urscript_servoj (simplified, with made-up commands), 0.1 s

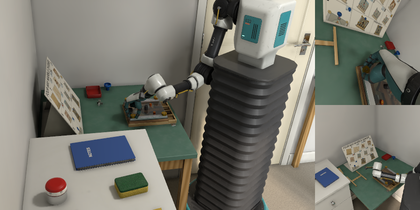R joints 7 3 85 -32 -80 73, 433 -350 62, 0 0 -100, 33 -94 0, 22, tips 15 28 124, 24 65 126, 6 66 126, -10 41 66, -21 39 59. Torso joints 452. Base. Camera 1473 763 978, -64 -59 -49, -70 71 6
servoj([0.1268, 0.0577, 1.4814, -0.5599, -1.3977, 1.2751])
rq_move(196)
set_thumb([0.015, 0.028, 0.124])
set_index([0.024, 0.065, 0.126])
set_middle([0.006, 0.066, 0.126])
set_ring([-0.010, 0.041, 0.066])
set_little([-0.021, 0.039, 0.059])
set_torso([0.452])
set_base([0.000, 0.000, 0.0000])

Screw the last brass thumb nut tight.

servoj([0.1264, 0.0561, 1.4782, -0.5610, -1.3951, 1.2778])
rq_move(240)
set_thumb([0.015, 0.033, 0.123])
set_index([0.024, 0.059, 0.125])
set_middle([0.007, 0.063, 0.125])
set_little([-0.021, 0.039, 0.060])
set_base([0.000, 0.000, -0.0004])
